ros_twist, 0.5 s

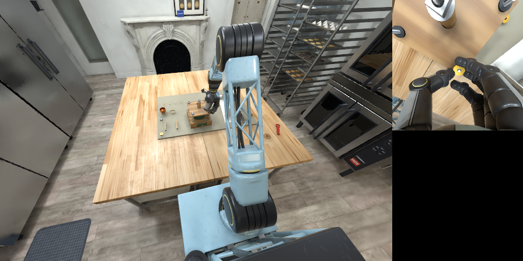R 763 -103 1086, 1 0 -100, 52 -85 0, 17, tips 0 -18 174, 30 2 175, 0 22 178, -30 -7 171. Base. Camera 14 187 1791, 62 -14 -77, -22 -98 0

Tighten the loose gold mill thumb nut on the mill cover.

twist: {linear: {x: -0.004, y: 0.009, z: 0.000}, angular: {x: -0.01, y: 0.02, z: -0.73}}
gripper: {position: 0.002}
thumb: {thumb_x: 0.000, thumb_y: 0.000, thumb_z: 0.000}
index: {index_x: 0.000, index_y: 0.000, index_z: 0.000}
middle: {middle_x: 0.000, middle_y: 0.000, middle_z: 0.000}
ring: {ring_x: 0.000, ring_y: 0.000, ring_z: 0.000}
cmd_vel: {linear: {x: 0.000, y: 0.000}, angular: {z: 0.000}}
